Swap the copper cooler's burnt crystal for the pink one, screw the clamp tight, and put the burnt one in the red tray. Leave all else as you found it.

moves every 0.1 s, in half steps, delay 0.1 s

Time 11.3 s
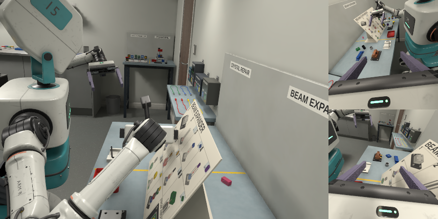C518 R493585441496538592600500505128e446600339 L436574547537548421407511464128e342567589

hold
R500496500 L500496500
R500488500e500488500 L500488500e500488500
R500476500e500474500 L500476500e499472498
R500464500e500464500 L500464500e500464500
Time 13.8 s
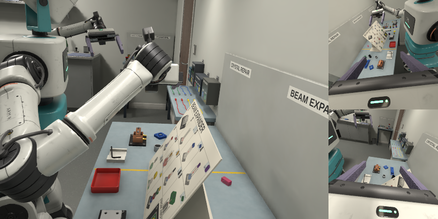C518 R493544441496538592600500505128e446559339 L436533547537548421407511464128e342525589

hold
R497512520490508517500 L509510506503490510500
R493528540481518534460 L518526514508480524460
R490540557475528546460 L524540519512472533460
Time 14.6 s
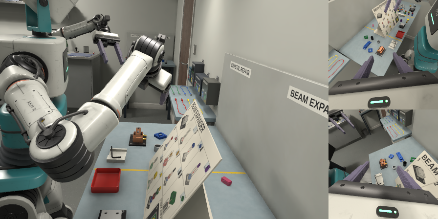C518 R489556459497562578584544468094e460554347 L444546553540571442426487434063e347526591

R486554581462560556460 L537558532515444536475
R487556582461564554460 L538560534517438532500e581564522
R484558585461572552460e570488633 L538558534519432528500
R482560586459578546460e557486642 L539558536520428527500
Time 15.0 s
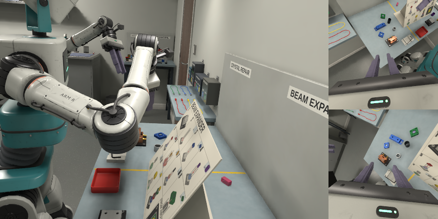C518 R486569477497582557536554424061e479552370 L453559560538587469466482408028e363538596

R483560588460582540466e541476652 L539560538521428522500
R482560589459586536500 L539558538522428516500e575524496
R480558587460590527500 L530544530517440510500e552506496
R480556587460590520500 L520528520512460503500e530498497
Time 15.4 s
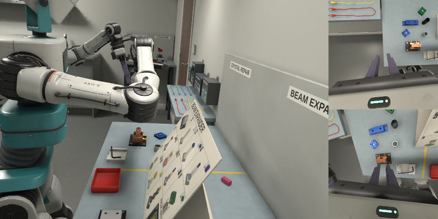C518 R482583496499596529467527409016e488547403 L461572568531595502520495402028e381546597

R481556582465584514500 L510516510508478501500e513496500
R484558572470574507500 Le507498500
R489560546480550503500
R494560522491524502500
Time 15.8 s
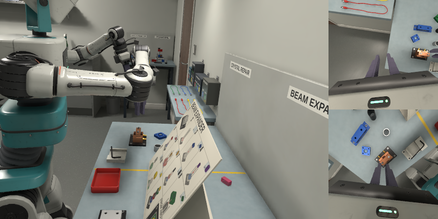C518 R478595513501600502420501440016e482544436 L463575570529595511534500406028e386546596

R498550507
R498536501503502500500
R498520501
hold
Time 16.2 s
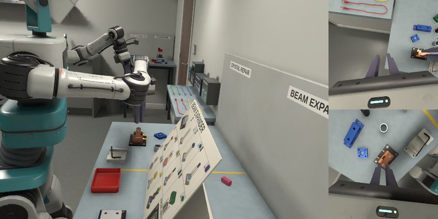C518 R478605514500600500416500446016e479548440 L463575570529595511534500406028e386546596

R500500500
hold
R500500500
R500506500
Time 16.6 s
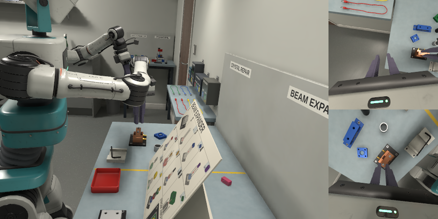C518 R478606514500600500416500446016e479548440 L463575570529595511534500406028e386546596

R500516500
R500524500
R500528500
R498522501
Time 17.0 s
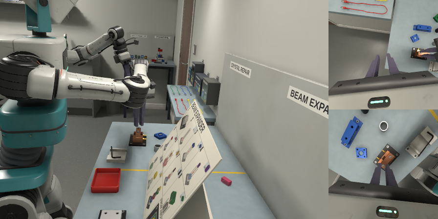C518 R478609514500600500416500446016e479550440 L463575570529595511534500406028e386546596

R500512500500500500484
R500506500
hold
hold
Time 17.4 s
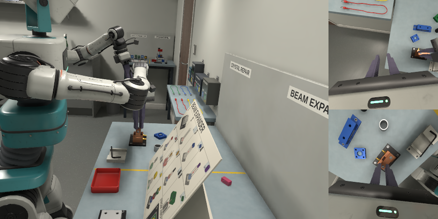C518 R478612514500600500416500446016e479552440 L463575570529595511534500406028e386546596

hold
hold
R500500500500494500500
R500500500500456500500
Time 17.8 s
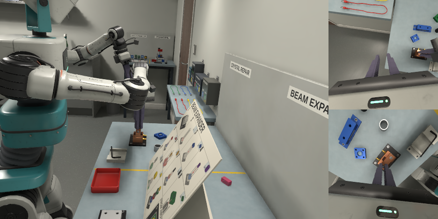C518 R478612514500600500416500445008e479552439 L463575570529595511534500406028e386546596

R500500500500410500500
R500500500500388500500
R500500500500386500500
R500500500500386500500
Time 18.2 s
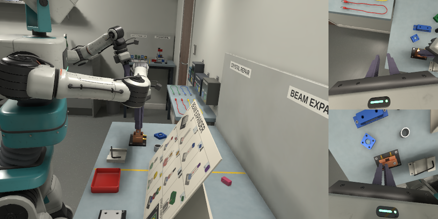C518 R478612515500600500469500405008e479550439 L463575570529595511534500406028e386546596

R499500498500384500500
R499498498499384498500
R499498498499384498500
R499498498500384500500
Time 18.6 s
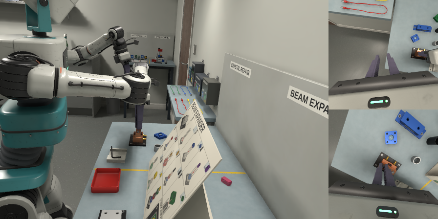C518 R478612515500600500554500416008e480547439 L463575570529595511534500406028e386546596

R499496498500384500500
R499496498500384500500
R499496498500384500500
R499496498500384500500
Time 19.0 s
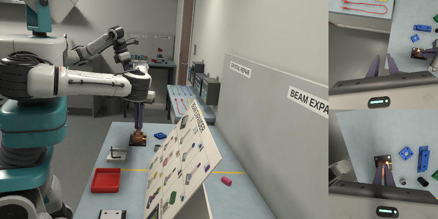C518 R478612515500600501599500489008e480545439 L463575570529595511534500406028e386546596

R499496498499384498500
R499496498499384498500e500496503
R499496498499384498500
R499496498498384501500
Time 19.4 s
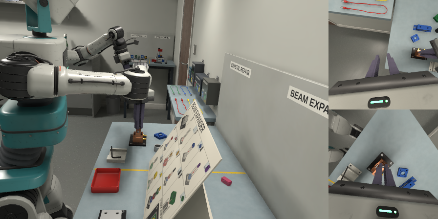C518 R478612515500600500572500570008e480544439 L463575570529595511534500406028e386546596

R500496500498384501500
R500496500500384500500
R500496500500384500500
R500496500500384500500
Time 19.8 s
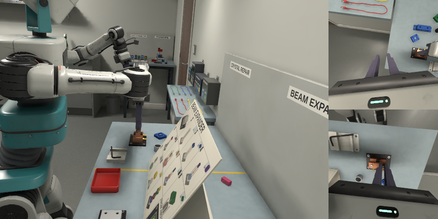C518 R478612515499600500491500600008e480543439 L463575570529595511534500406028e386546596

R500496500502384499500
R500496500502384499500
R500496500500390500500
R500496500499430498500
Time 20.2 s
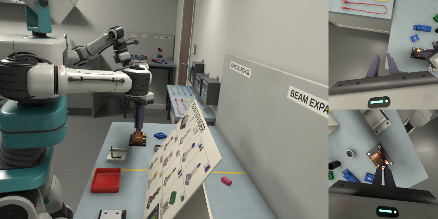C518 R478612514500600500417500556008e480542439 L463575570529595511534500406028e386546596

R500496500500474500500
hold
hold
R500496500500500500510
R500496500502500499508
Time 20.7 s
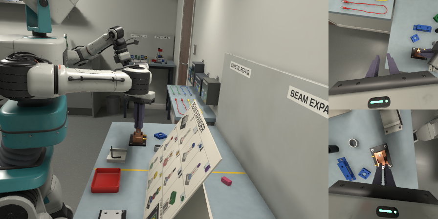C518 R478612514500600500407500537008e480541439 L463575570529595511534500406028e386546596

hold
hold
R499500498498506501500
R500502500498546501500
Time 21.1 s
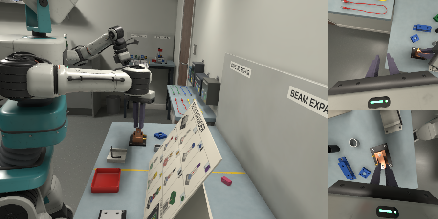C518 R478611514500600500407500538016e481541439 L463575570529595511534500406028e386546596

R500502500500590500500
R500502500500610500500
R500500500500616500500e498512501
R500500500500616500500
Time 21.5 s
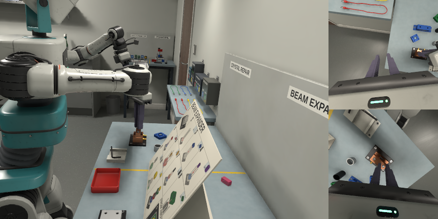C518 R478611514500600500451500587016e480541439 L463575570529595511534500406028e386546596

R500500500500616500500
R499500498500616500500
R500502500500616500500
R500502500500616500500
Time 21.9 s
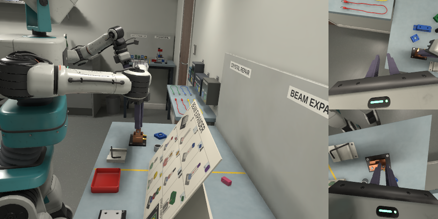C518 R478611514500600500537500593016e480543439 L463575570529595511534500406028e386546596

R500500500500614500500
R500500500500614500500
R500500500500616500500
R500500500502616499500
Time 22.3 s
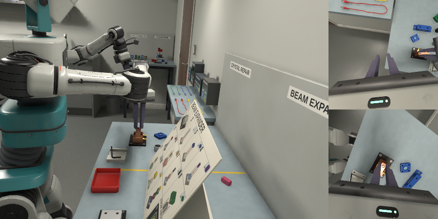C518 R478612514500600499595500530016e480544440 L463575570529595511534500406028e386546596

R500500500502616499500
R500500500500616500500
R500500500500616500500
R500500500500616500500
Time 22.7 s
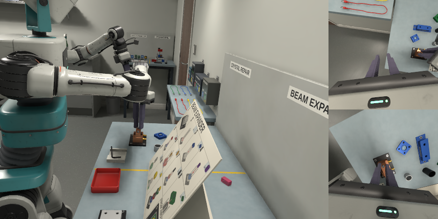C518 R478612514500600500583500445016e480546439 L463575570529595511534500406028e386546596

R500500500500616500500e497516500
R500500500500616500500
R500502500500616500500
R500500500500616500500
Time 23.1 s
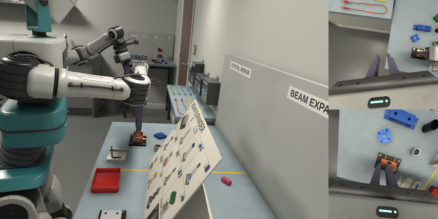C518 R478612514500600500510500400016e480548439 L463575570529595511534500406028e386546596

R500500500500614500500
R500500500500614500500
R500502500500610500484
R500500500500572500500
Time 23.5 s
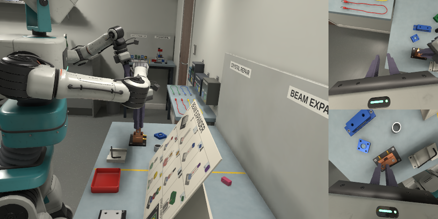C518 R478612514500600500430500429016e479550439 L463575570529595511534500406028e386546596

R500500500500526500500
hold
R500500500500494500500
R500500500500456500500
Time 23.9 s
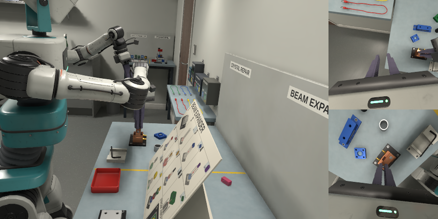C518 R478612514500600500416500445008e479551439 L463575570529595511534500406028e386546596

R500500500500410500500
R500500500500388500500
R500500500500384500500
R500500500500384500500
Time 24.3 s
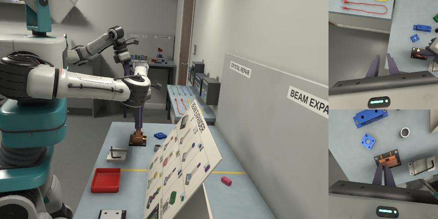C518 R478612515500600500469500405008e479549439 L463575570529595511534500406028e386546596

R500500500500384500500
R499500498500386500500
R499500498500386500500
R499500498500384500500
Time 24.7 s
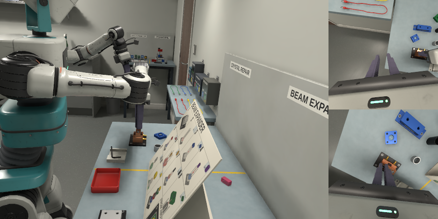C518 R478612515500600500554500416008e480547439 L463575570529595511534500406028e386546596

R499500498500384500500
R499500498500384500500
R499500498500384500500
R499500498500384500500
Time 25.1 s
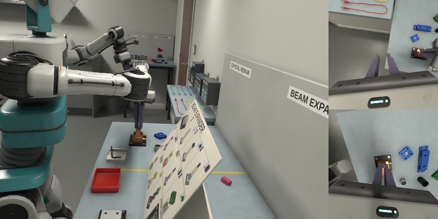C518 R478612515500600500599500488008e480545439 L463575570529595511534500406028e386546596

R499500498500384500500
R500500500500384500500
R500500500499384498500e498502501
R500500500499384498500
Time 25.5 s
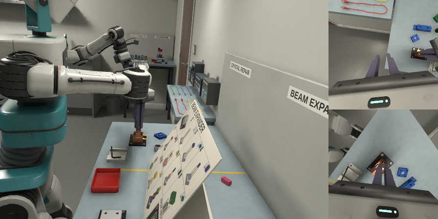C518 R478612515500600500572500570008e480543439 L463575570529595511534500406028e386546596

R500500500500384500500
R500500500500384500500
R500500500500384500500
R500500500500384500500
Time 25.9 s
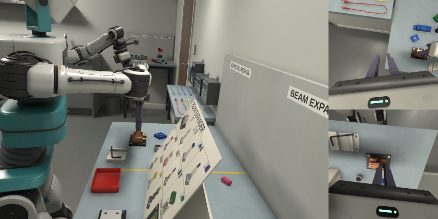C518 R478612515500600500491500600008e480543439 L463575570529595511534500406028e386546596

R500500500500384500500
R500500500500384500500
R500500500500390500500
R500500500500430500500
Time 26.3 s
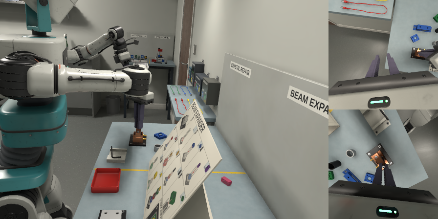C518 R478612514500600500417500556008e480542439 L463575570529595511534500406028e386546596

R500500500500474500500
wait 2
R500500500500500500510
R500500500500500500508
hold
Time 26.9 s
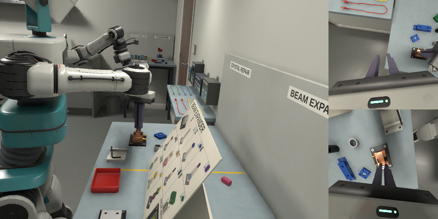C518 R478612514500600500407500537008e480541439 L463575570529595511534500406028e386546596

hold
hold
hold
R500500500500506500500
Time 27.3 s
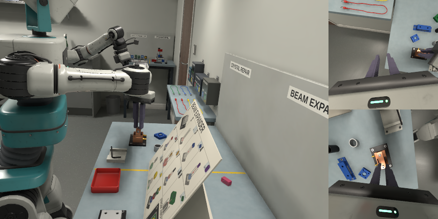C518 R478612514500600500407500537016e480541439 L463575570529595511534500406028e386546596

R500500500500546500500
R500500500500590500500
R500500500500610500500
R500500500500616500500
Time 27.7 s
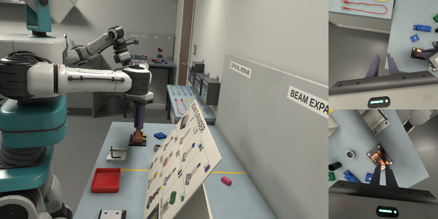C518 R478612514500600500433500574016e480541439 L463575570529595511534500406028e386546596

R500500500500616500500
R500500500500616500500e498514501
R500500500500616500500
R500500500500616500500
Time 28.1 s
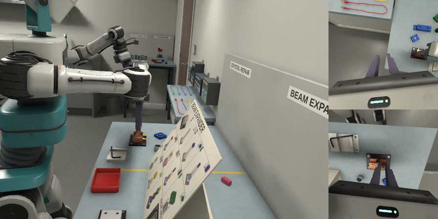C518 R478612514500600500516500599016e480543440 L463575570529595511534500406028e386545596

R500500500500616500500
R500500500500616500500
R500500500500614500500
R500500500502614499500
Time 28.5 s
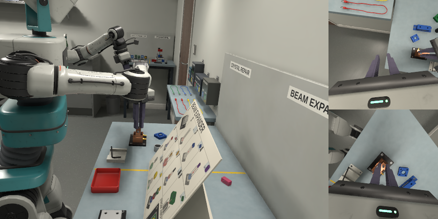C518 R478612514500600499587500550016e480544440 L463575570529595511534500406028e386545596

R500500500502616499500
R500500500500616500500
R500502500500616500500
R500502500500616500500
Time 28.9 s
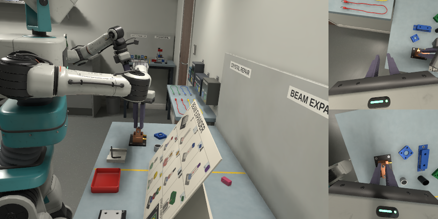C518 R478612514500600500594500465016e480545439 L463575570529595511534500406028e386545596

R500500500500616500500
R500498500500616500500
R500500500500616500500
R500500500500616500500
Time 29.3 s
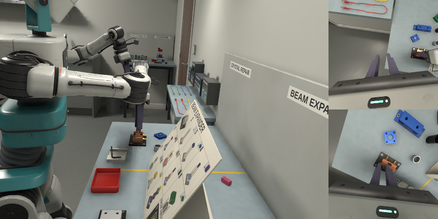C518 R478612515500600500531500405016e480547439 L463575570529595511534500406028e386545596

R500500500500616500500
R500500500500614500500
R500500500500614500500e497516500
R500500500500610500484
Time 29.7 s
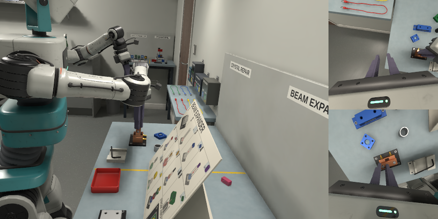C518 R478612514500600500447500415016e479549439 L463575570529595511534500406028e386545596

R500500500500572500500
R500500500500526500500
hold
R500500500500494500500
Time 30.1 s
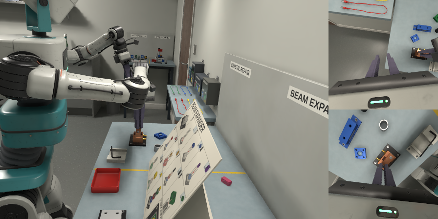C518 R478612514500600500416500446008e479551439 L463575570529595511534500406028e386546596

R500500500500456500500
R500500500500410500500
R500500500500388500500
R500500500500386500500
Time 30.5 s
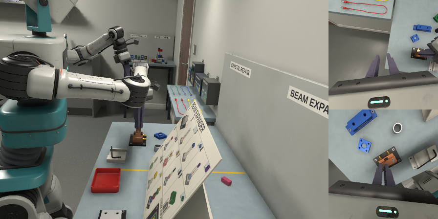C518 R478612514500600500449500414008e479550439 L463575570529595511534500406028e386546596

R500500500500384500500
R499500498500384500500
R499500498500384500500
R499500498500384500500
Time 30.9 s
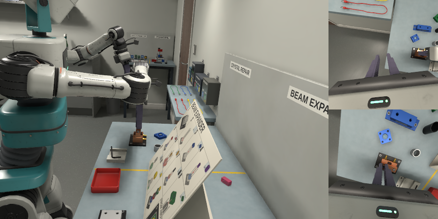C518 R478612515500600500534500406008e480547439 L463575570529595511534500406028e386546596

R499500498500384500500
R499500498500384500500
R499500498500384500500
R499500498500384500500
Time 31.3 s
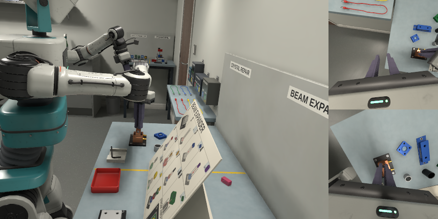C518 R478612515500600500594500467008e480545439 L463575570529595511534500406028e386546596

R499500498500384500500
R499500498500386500500
R499500498500386500500
R500500500499384498500
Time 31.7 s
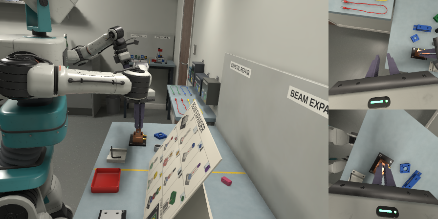C518 R478612515500600500585500552008e480544439 L463575570529595511534500406028e386546596

R500500500499384498500
R500500500500384500500
R500500500500384500500
R500500500500384500500
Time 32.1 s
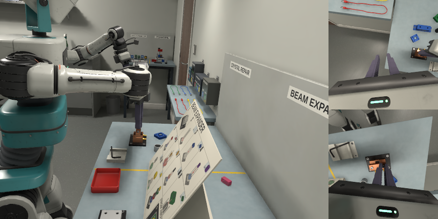C518 R478611515500600500513500599008e480542439 L463575570529595511534500406028e386546596

R500500500500384500500
R500500500500384500500
R500500500500384500500
R500500500500390500500
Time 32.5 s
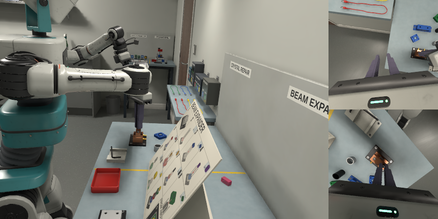C518 R478611514500600500431500573008e480541439 L463575570529595511534500406028e386546596

R500500500500428500500
R500500500500474500500
hold
hold
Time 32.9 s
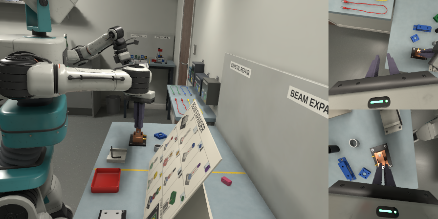C518 R478611514500600500407500537008e480541439 L463575570529595511534500406028e386546596

R500500500500500500510
R500500500500500500508
hold
hold
R500500500500522500500e500506500
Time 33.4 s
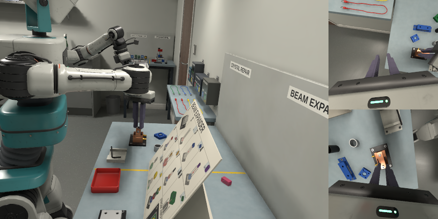C518 R478611514500600500407500537016e480541439 L463575570529595511534500406028e386546596

R500500500500570500500
R500500500500604500500
R500500500500614500500
R498500501500616500500
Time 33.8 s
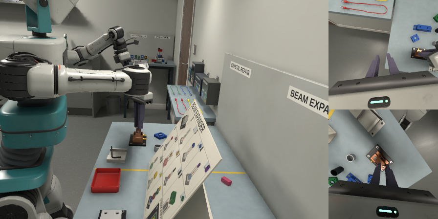C518 R478611514500600500442500582016e480541439 L463575570529595511534500406028e386546596

R498500501500616500500
R500500500500616500500e499512498
R500500500500616500500
R502502499500616500500
